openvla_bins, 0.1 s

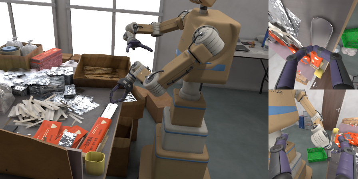R 30 -234 1397, 28 52 -81, -96 7 -29, 126, tips 0 -74 146, 0 74 147. L -119 65 1309, -61 79 -7, 77 61 18, 0, tips 0 6 145, 0 -6 146. Camera 725, 7 -88 -46

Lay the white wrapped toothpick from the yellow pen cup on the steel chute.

128 128 128 128 128 128 255 128 128 128 128 128 128 128 131 131 128 128 128 1 128 128 128 128 128 128
